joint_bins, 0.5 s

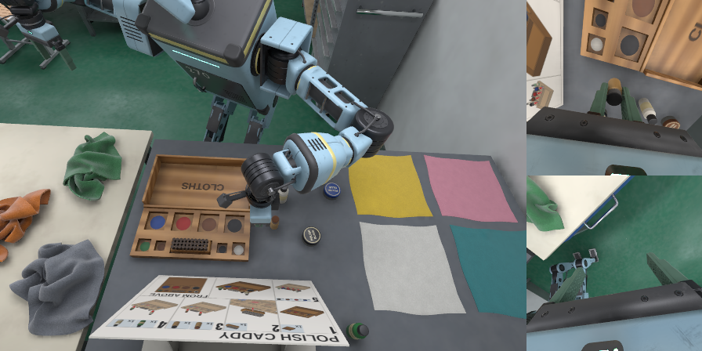R joints -56 83 110 124 104 -110 30, 323 -468 204, 0 0 -100, 0 -100 0, 110. L joints 117 68 -81 106 90 -96 -24, 484 383 115, 0 0 -100, -89 -46 0, 24. Torso joints 361. Base. Camera 752 496 770, -50 -21 -84, -45 89 4

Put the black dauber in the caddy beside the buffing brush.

128 128 128 128 128 128 128 255 125 72 126 70 117 130 120 46 128 128 128 128
